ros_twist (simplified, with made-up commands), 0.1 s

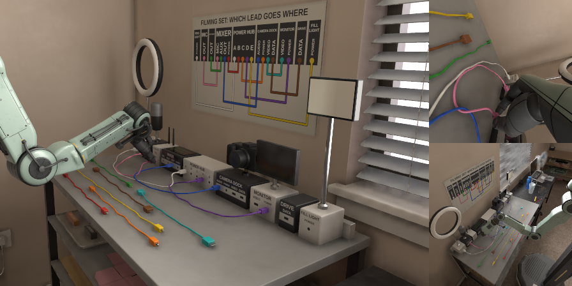R 615 319 849, 54 14 -83, -11 99 10, 0, tips 18 43 149, 22 69 151, 8 54 75, -14 52 68. Base. Camera 209 -1006 1217, 44 87 -22, 89 -45 3

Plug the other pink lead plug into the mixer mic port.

twist: {linear: {x: 0.009, y: 0.000, z: -0.004}, angular: {x: 0.02, y: -0.03, z: 0.05}}
gripper: {position: 0.000}
thumb: {thumb_x: 0.001, thumb_y: -0.010, thumb_z: 0.005}
index: {index_x: 0.000, index_y: 0.012, index_z: 0.004}
middle: {middle_x: 0.000, middle_y: 0.000, middle_z: 0.000}
ring: {ring_x: 0.000, ring_y: 0.000, ring_z: 0.000}
cmd_vel: {linear: {x: 0.000, y: 0.000}, angular: {z: 0.00}}
